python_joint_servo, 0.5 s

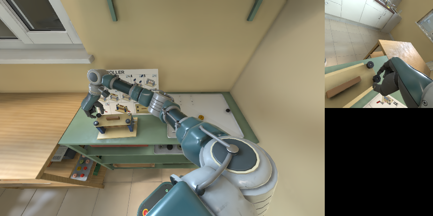R joints 63 16 -48 62 80 -85 -57, 623 3 124, 0 -3 -100, -2 100 -3, 15, tips 15 26 124, 15 68 125, 7 44 74, -10 41 65, -21 39 59. Torso joints 721. Base. Head -39 50. Camera 114 -52 618, 50 -40 -77, -63 -78 0
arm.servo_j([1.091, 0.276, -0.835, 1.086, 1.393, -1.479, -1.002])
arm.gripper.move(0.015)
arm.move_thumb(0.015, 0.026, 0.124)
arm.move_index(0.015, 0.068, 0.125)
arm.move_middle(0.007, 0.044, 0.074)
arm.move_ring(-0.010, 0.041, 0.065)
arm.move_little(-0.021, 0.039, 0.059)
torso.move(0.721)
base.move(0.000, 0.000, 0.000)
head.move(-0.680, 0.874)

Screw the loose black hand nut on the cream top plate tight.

arm.servo_j([1.060, 0.303, -0.824, 1.165, 1.347, -1.433, -0.883])
arm.gripper.move(0.000)
arm.move_thumb(0.015, 0.034, 0.123)
arm.move_index(0.015, 0.059, 0.124)
arm.move_middle(0.006, 0.044, 0.074)
arm.move_little(-0.021, 0.039, 0.058)
